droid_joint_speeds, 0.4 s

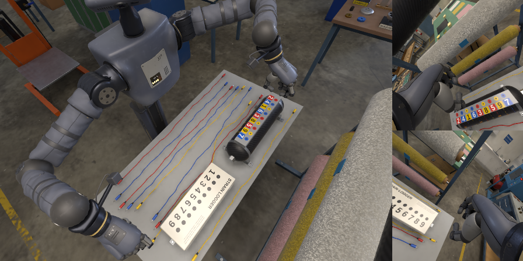R joints 4 74 18 109 77 -79 11, 474 -458 352, -1 6 -100, 100 7 0, 15, tips 17 24 106, 18 63 107, 6 43 74, -10 40 65, -21 39 59. L joints 104 47 -86 110 70 -87 66, 551 179 417, -2 2 -100, -100 -5 2, 14, tips 17 -24 106, 18 -62 107, 6 -44 73, -10 -40 65, -21 -39 59. Torso joints 818. Base. Camera 661 -359 978, -38 37 -85, 78 63 -8

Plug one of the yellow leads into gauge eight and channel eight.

[0.59, -0.04, -0.82, -0.31, 0.01, 0.27, -0.15, 0.90, 0.002, 0.007, 0.000, 0.000, -0.001, 0.001, 0.000, 0.000, 0.000, 0.000, 0.000, 0.003, -0.001, -0.001, 0.001, -0.17, 0.43, -0.14, -0.07, -0.13, 0.33, -0.35, 0.88, 0.001, -0.007, 0.000, -0.004, -0.007, 0.003, 0.000, 0.001, 0.003, 0.000, 0.000, 0.003, 0.000, 0.003, 0.000, -0.002, 0.000, 0.000, 0.000]
